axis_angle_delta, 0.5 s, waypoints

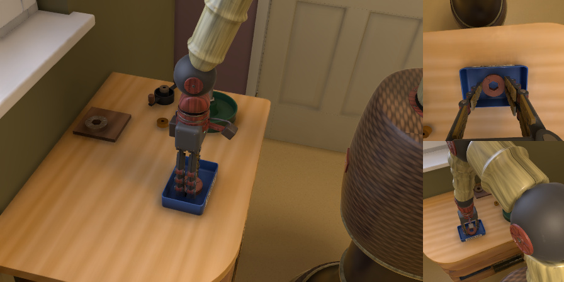R 538 115 746, -1 0 -100, 0 100 0, 56. Base. Camera 349 854 1479, 15 -76 -63, -97 -25 7

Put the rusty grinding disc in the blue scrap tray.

position: 0.0 0.0 0.0; gripper: 7.1
base: 0.0 0.0 0.0
